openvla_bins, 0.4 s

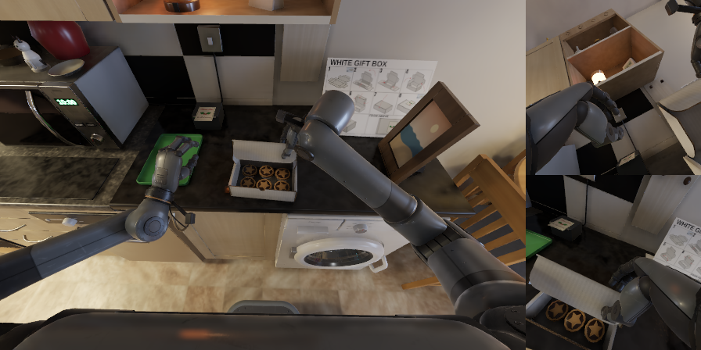R 68 -81 586, -31 61 73, 11 -74 67, 42, tips 17 18 123, 26 77 124, 6 77 124, -13 40 63. L -199 -68 555, 27 -51 82, -3 84 54, 24, tips 17 -27 123, 25 -67 125, 6 -67 125, -13 -41 66. Base. Head 1 52. Camera 589, 0 -61 -79

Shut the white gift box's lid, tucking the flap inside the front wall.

126 149 129 174 159 107 92 128 131 128 128 125 128 128 126 128 128 128 128 128 128 128 128 128 128 63 128 128 128 128 128 128 128 128 128 128 128 128 128 128 128 128 128
